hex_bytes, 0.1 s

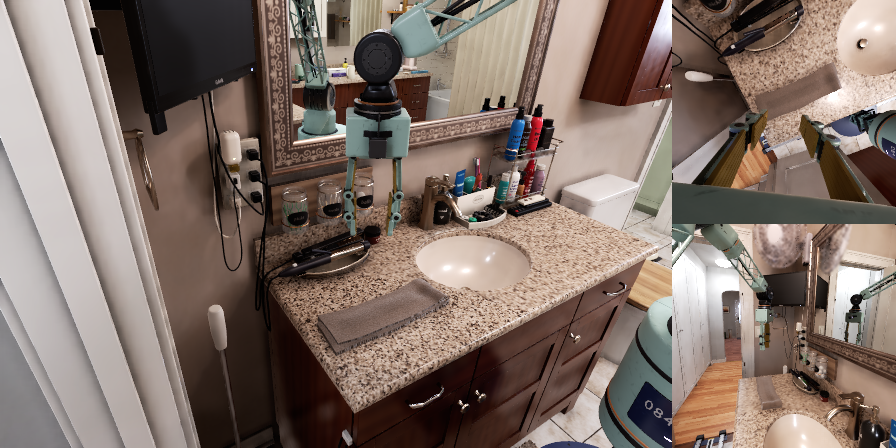R 84 421 762, 1 100 0, 100 -1 -3, 66. Base. Camera 716, 1 49 87, 100 -2 0

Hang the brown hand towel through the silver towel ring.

7EF7739018017F2716A09800800800
